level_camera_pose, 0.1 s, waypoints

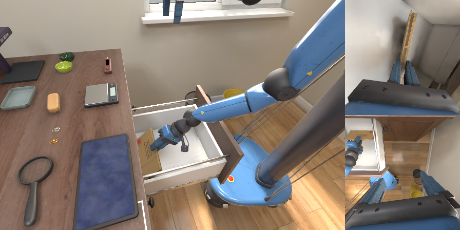R 5 234 798, -6 100 -3, -46 0 89, 94. L -51 651 403, -69 70 -21, -67 -72 -19, 14. Camera 1374, 3 73 68, 100 -4 0
R501559450494600497454500589094 L487663351431570479433428481014

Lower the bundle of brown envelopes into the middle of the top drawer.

R501558449 L488667351433571480431430480076
